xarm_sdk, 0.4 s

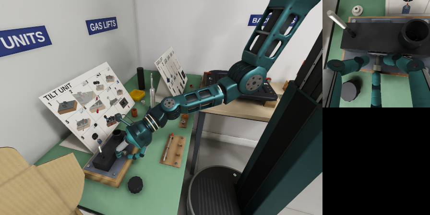R 555 181 76, 57 11 -82, -43 -81 -41, 33, tips 0 -24 152, 22 12 152, -22 13 152. Base. Camera 355 516 529, 14 -81 -57, -99 -16 -1
arm.set_servo_cartesian([554.9, 181.0, 76.3, -153.4, -24.3, -39.4])
arm.set_gripper_position(189)
arm.move_thumb(0.0, -23.6, 152.2)
arm.move_index(21.6, 12.5, 152.4)
arm.move_middle(-22.2, 12.8, 152.4)
base.move(0.0, 0.0, 0.0)

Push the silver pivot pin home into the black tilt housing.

arm.set_servo_cartesian([551.5, 181.6, 76.2, -153.5, -24.2, -39.4])
arm.set_gripper_position(186)
arm.move_thumb(0.0, -23.9, 152.5)
arm.move_index(21.2, 12.1, 151.9)
arm.move_middle(-21.9, 12.1, 152.6)
base.move(0.1, 0.0, 0.0)
